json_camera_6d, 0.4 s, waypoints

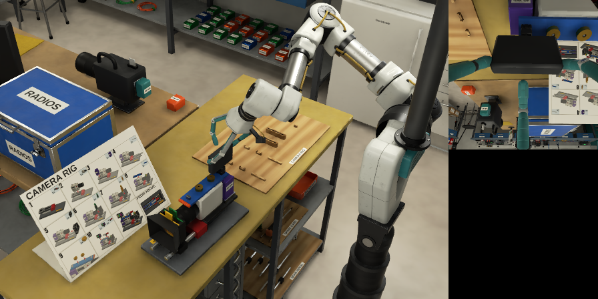R -23 -13 1636, -42 43 80, -87 6 -50, 70, tips 0 -56 199, 50 39 199, -4 2 191. Base. Camera 1300, 1 -77 -64
{"arm": {"position": [-0.023, -0.013, 1.636], "rotation": [0.266, 0.899, -0.349, -0.866, 0.063, -0.496], "gripper": 0.070, "thumb": [0.000, -0.056, 0.199], "index": [0.050, 0.039, 0.199], "middle": [-0.004, 0.002, 0.191]}, "base": [0.000, 0.000, 0.000]}

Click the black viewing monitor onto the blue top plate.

{"arm": {"position": [-0.023, -0.012, 1.637], "rotation": [0.245, 0.905, -0.349, -0.871, 0.048, -0.489], "gripper": 0.077, "thumb": [0.000, -0.060, 0.199], "index": [0.054, 0.040, 0.199], "middle": [-0.007, 0.004, 0.191]}, "base": [0.000, 0.000, 0.000]}
